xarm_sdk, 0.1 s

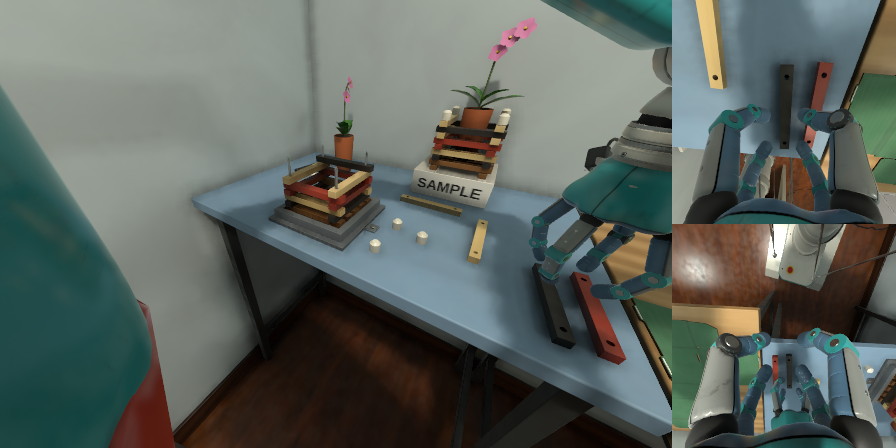R 301 -59 164, 1 0 -100, 50 86 1, 44, tips 0 -28 123, 28 0 123, 0 29 123, -28 0 123. L 470 4 58, 0 1 -100, 89 -45 -1, 44, tips 0 29 123, 29 0 123, 0 -29 123, -29 0 123. Base. Head 45 33. Camera 140 63 245, 59 59 -54, 71 -71 0
right.set_servo_cartesian([301.2, -58.7, 164.0, 179.5, 0.3, 149.7])
right.set_gripper_position(293)
right.move_thumb(0.0, -28.3, 123.3)
right.move_index(28.2, 0.0, 122.7)
right.move_middle(0.0, 28.6, 123.1)
right.move_ring(-28.3, 0.0, 123.0)
left.set_servo_cartesian([470.0, 4.0, 58.0, -179.6, -0.5, 63.0])
left.set_gripper_position(297)
left.move_thumb(0.0, 28.7, 122.9)
left.move_index(28.6, 0.0, 122.9)
left.move_middle(0.0, -28.7, 122.9)
left.move_ring(-29.1, 0.0, 123.1)
base.move(0.0, 0.0, 0.0)
head.move(45.0, 32.9)

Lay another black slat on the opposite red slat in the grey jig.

right.set_servo_cartesian([301.3, -58.6, 164.0, 179.5, 0.3, 149.7])
right.set_gripper_position(294)
right.move_index(28.8, 0.0, 122.7)
right.move_middle(0.0, 28.9, 123.2)
right.move_ring(-28.6, 0.0, 123.1)
left.set_servo_cartesian([470.9, 2.5, 48.5, -180.1, -0.4, 62.2])
left.set_gripper_position(298)
left.move_thumb(0.0, 28.1, 123.4)
left.move_index(28.5, 0.0, 123.0)
left.move_middle(0.0, -29.2, 123.4)
